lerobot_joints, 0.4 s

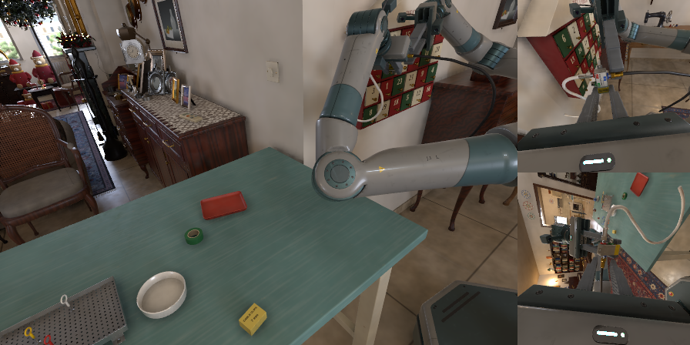R joints 91 12 -56 93 -54 64 -117, 486 196 427, -37 84 -39, 12 -37 -92, 30. L joints 71 62 -22 121 -63 78 -2, 504 234 390, 31 -81 -50, -92 -38 4, 24. Torso joints 599. Camera -71 964 580, 78 -35 -51, -46 -88 -9
{"right_j1.pos": 91.2, "right_j2.pos": 12.3, "right_j3.pos": -55.7, "right_j4.pos": 92.8, "right_j5.pos": -54.4, "right_j6.pos": 64.3, "right_j7.pos": -116.9, "right_grip.pos": 23, "left_j1.pos": 71.0, "left_j2.pos": 61.5, "left_j3.pos": -22.5, "left_j4.pos": 120.6, "left_j5.pos": -63.4, "left_j6.pos": 78.1, "left_j7.pos": -1.7, "left_grip.pos": 19, "t1.pos": 598.7}

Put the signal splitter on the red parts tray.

{"right_j1.pos": 91.3, "right_j2.pos": 17.1, "right_j3.pos": -52.1, "right_j4.pos": 91.4, "right_j5.pos": -50.5, "right_j6.pos": 70.3, "right_j7.pos": -119.1, "right_grip.pos": 23, "left_j1.pos": 71.5, "left_j2.pos": 61.6, "left_j3.pos": -22.8, "left_j4.pos": 120.2, "left_j5.pos": -63.6, "left_j6.pos": 79.1, "left_j7.pos": -2.4, "left_grip.pos": 1, "t1.pos": 598.8}
